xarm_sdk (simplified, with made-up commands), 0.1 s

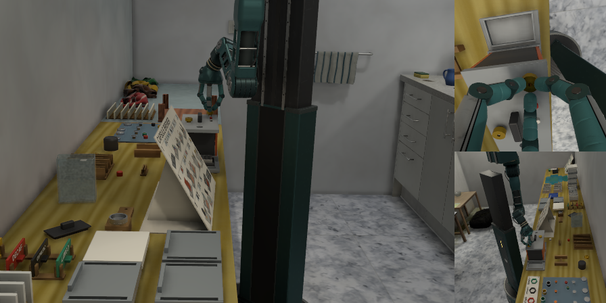R -83 -311 196, 0 1 -100, -12 99 1, 15, tips 0 -16 152, 13 8 152, -14 8 154. Base. Camera 1470 1143 620, -72 -63 -27, -66 75 3
arm.set_servo_cartesian([-82.6, -310.8, 195.7, 179.7, 0.2, -173.1])
arm.set_gripper_position(87)
arm.move_thumb(0.0, -15.6, 152.3)
arm.move_index(13.5, 7.8, 152.5)
arm.move_middle(-14.2, 8.2, 153.5)
base.move(0.0, 0.0, 0.0)

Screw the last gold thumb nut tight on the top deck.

arm.set_servo_cartesian([-83.5, -311.4, 195.3, 179.8, 0.0, -144.2])
arm.set_gripper_position(88)
arm.move_thumb(0.0, -16.0, 152.6)
arm.move_index(13.8, 7.4, 152.5)
arm.move_middle(-14.0, 8.1, 153.4)
base.move(-0.2, 0.0, 0.0)
